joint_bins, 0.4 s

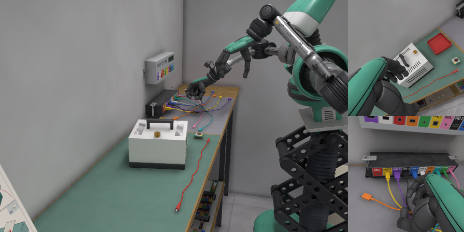R joints 103 55 -102 117 -137 65 -63, 574 -144 78, 23 38 -89, 84 -54 -1, 10, tips 17 29 106, 18 66 108, 6 43 74, -10 40 66, -22 39 60. L joints -31 85 87 131 94 -96 36, 373 331 308, 0 0 -100, -100 0 0, 61, tips 15 -9 125, 21 -85 126, 4 -85 125, -12 -86 122, -27 -87 110. Torso joints 190. Base. Camera 352 1554 538, 17 -94 -30, -98 -19 1

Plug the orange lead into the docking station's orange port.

116 66 127 77 122 133 150 27 128 128 128 128 128 128 128 128 128 128 128 128 128 128 128 128 128 128 128 128 128 128 161 128 128 128 128 128 128 128 128 128 128 128 128 128 128 128 128 128 128 128
